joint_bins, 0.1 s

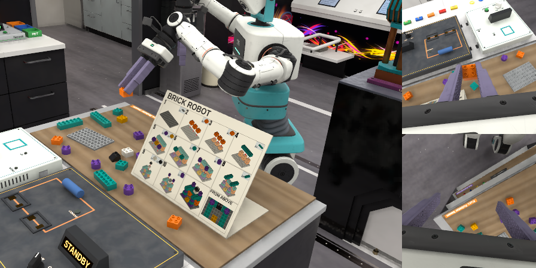R joints 119 35 -89 112 -61 97 -101, 355 -114 270, 0 0 -100, 0 100 0, 128. L joints 99 54 -77 114 -122 102 78, 555 315 293, 63 32 -71, 45 -89 0, 30. Torso joints 370. Base. Camera 482 1548 748, -12 -89 -44, -99 11 6

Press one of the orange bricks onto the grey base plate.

128 128 128 128 128 128 128 255 135 110 117 115 129 130 143 30 129 128 128 128
